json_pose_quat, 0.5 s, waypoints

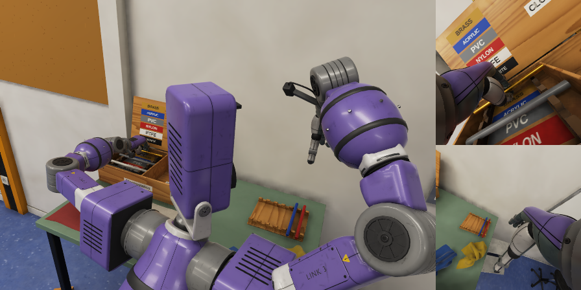R 375 -189 458, 0 0 -100, 100 0 0, 96, tips 15 -12 123, 21 106 124, 4 106 125, -13 107 122. L 578 610 80, 47 8 -88, -87 -11 -48, 0, tips 15 -44 122, 21 -53 125, 4 -52 123, -12 -51 121. Base. Camera -312 -315 787, 76 46 -46, 54 -84 6
{"right": {"position": [0.375, -0.189, 0.458], "rotation": [0.001, -0.707, -0.707, 0.001], "gripper": 0.096, "thumb": [0.015, -0.012, 0.123], "index": [0.021, 0.106, 0.124], "middle": [0.004, 0.106, 0.125], "ring": [-0.013, 0.107, 0.122]}, "left": {"position": [0.578, 0.610, 0.080], "rotation": [0.191, -0.727, 0.640, -0.158], "gripper": 0.000, "thumb": [0.015, -0.044, 0.122], "index": [0.021, -0.053, 0.125], "middle": [0.004, -0.052, 0.123], "ring": [-0.012, -0.051, 0.121]}, "base": [0.000, 0.000, 0.000]}

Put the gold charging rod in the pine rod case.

{"right": {"rotation": [0.000, -0.707, -0.707, 0.000]}, "left": {"position": [0.578, 0.611, 0.078], "rotation": [0.188, -0.727, 0.641, -0.154], "thumb": [0.016, -0.049, 0.120], "index": [0.020, -0.049, 0.123], "middle": [0.004, -0.053, 0.123], "ring": [-0.012, -0.053, 0.121]}}
